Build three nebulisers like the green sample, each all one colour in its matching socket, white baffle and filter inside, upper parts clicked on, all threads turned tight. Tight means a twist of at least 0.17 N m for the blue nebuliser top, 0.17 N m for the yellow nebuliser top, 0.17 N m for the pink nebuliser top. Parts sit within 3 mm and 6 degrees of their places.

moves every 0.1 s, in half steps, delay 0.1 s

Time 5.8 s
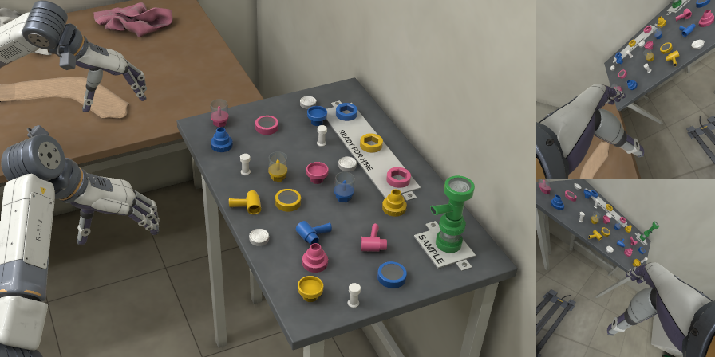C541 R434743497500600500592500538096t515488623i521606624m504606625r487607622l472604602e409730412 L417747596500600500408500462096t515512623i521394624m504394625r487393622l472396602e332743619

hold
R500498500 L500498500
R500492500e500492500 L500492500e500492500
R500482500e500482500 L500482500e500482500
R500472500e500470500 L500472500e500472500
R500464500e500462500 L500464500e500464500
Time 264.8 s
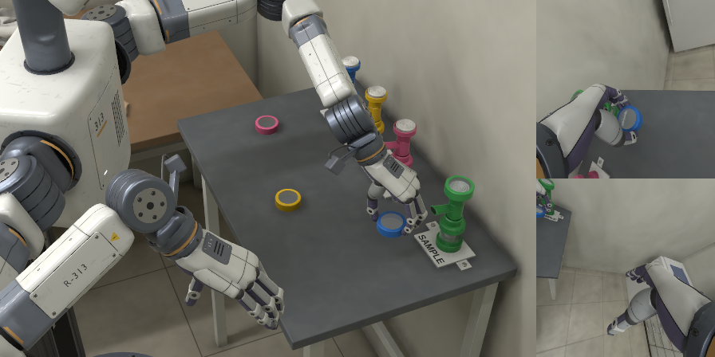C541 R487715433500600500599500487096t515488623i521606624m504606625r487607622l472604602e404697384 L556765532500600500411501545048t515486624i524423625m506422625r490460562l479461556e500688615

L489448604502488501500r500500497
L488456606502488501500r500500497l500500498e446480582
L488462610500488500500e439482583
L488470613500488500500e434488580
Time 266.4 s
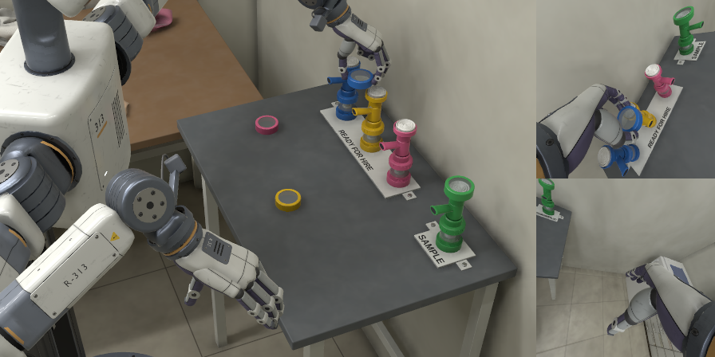C541 R487715433500600500599500487096t515488623i521606624m504606625r487607622l472604602e404697384 L546744622500600500401500515048t515486624i524423625m506423625r490458556l478459551e448695662

L487490615500490500500
L490504607500494500500
L490520591500496500500
L494528559
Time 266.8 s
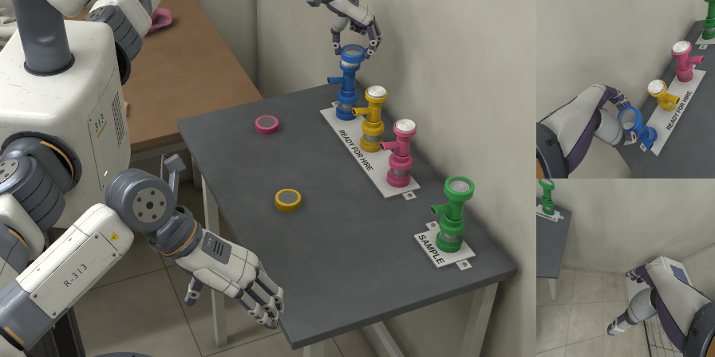C541 R487715433500600500599500487096t515488623i521606624m504606625r487607622l472604602e404697385 L544744641500600500401500510048t515486624i524423625m506423625r490458556l478459551e441699664

L498528529
L499520506
hold
hold
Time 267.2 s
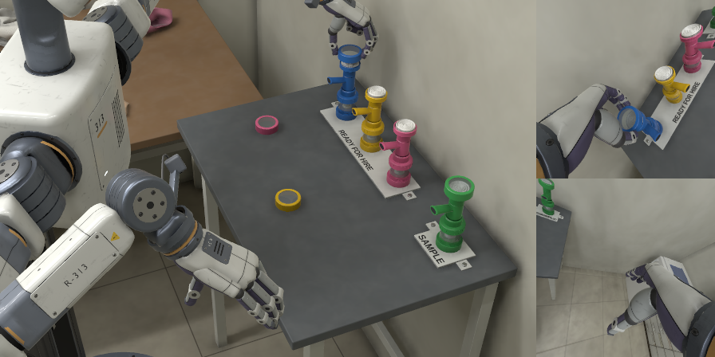C541 R487715433500600500599500487096t515488623i521606624m504606625r487607622l472604602e404697385 L543748647500600500400500509048t515486624i524423625m506423625r490458556l478459551e438700665

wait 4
L503500499
L504502498502500501500
L504506498
L501508498
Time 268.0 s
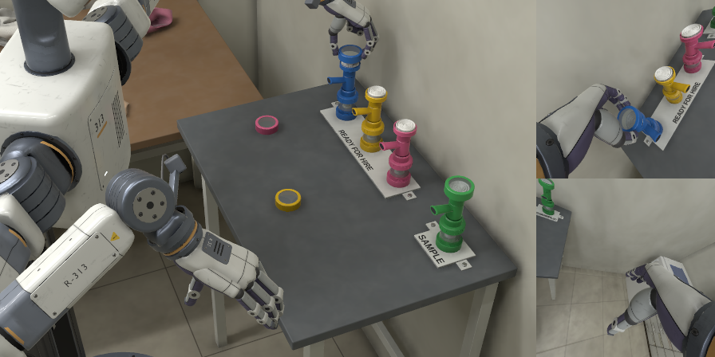C541 R487715433500600500599500487096t515488623i521606624m504606625r487607622l472604602e404697384 L544749647500600500400500509048t515486624i524423625m506423625r490458556l478459551e439700665

L500510500
L499510502
L499510502
L500510500
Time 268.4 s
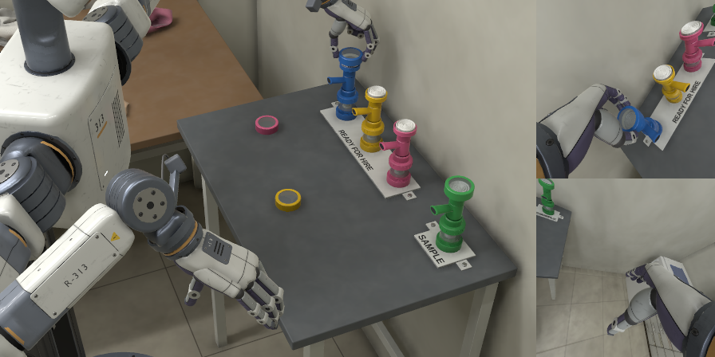C541 R487715433500600500599500487096t515488623i521606624m504606625r487607622l472604602e404697384 L544750647500600501400500509048t515486624i524423625m506423625r490458556l478459551e439700665

L500510500
L500510500
hold
L500504500
